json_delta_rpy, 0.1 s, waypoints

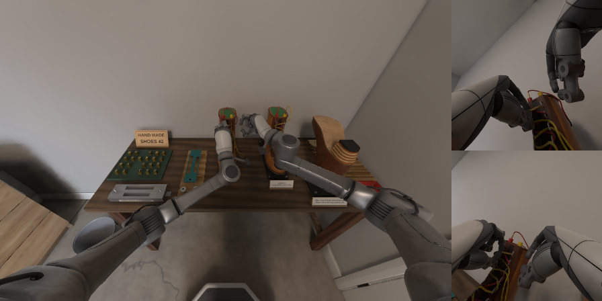R 729 -74 221, 58 57 -58, 60 19 78, 6, tips 17 35 122, 18 67 124, 7 47 80, -11 43 71. L 735 7 218, 98 8 -16, -15 -18 -97, 0, tips 18 -44 124, 19 -58 125, 7 -48 70, -11 -45 63. Base. Head 0 42. Camera 140 -1 610, 74 0 -67, 0 -100 0

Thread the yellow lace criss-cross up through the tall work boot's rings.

{"right": {"position": {"x": 8.0, "y": 4.0, "z": 0.0}, "rotation": {"roll": 0.0, "pitch": -4.1, "yaw": 1.3}, "grip": 0.06, "thumb": {"thumb_x": -0.4, "thumb_y": -0.1, "thumb_z": 0.0}, "index": {"index_x": -0.5, "index_y": -0.5, "index_z": -0.6}, "middle": {"middle_x": -0.1, "middle_y": 0.0, "middle_z": 0.1}, "ring": {"ring_x": 0.0, "ring_y": 0.2, "ring_z": -0.8}}, "left": {"position": {"x": 10.0, "y": -8.0, "z": 2.0}, "rotation": {"roll": 0.6, "pitch": -2.3, "yaw": -8.9}, "thumb": {"thumb_x": 1.0, "thumb_y": -8.2, "thumb_z": -3.1}, "index": {"index_x": 1.3, "index_y": 7.8, "index_z": -3.9}, "middle": {"middle_x": 0.0, "middle_y": -0.1, "middle_z": -0.3}, "ring": {"ring_x": 0.0, "ring_y": 0.3, "ring_z": -0.8}}, "head": {"pan": -0.8, "tilt": -0.1}}
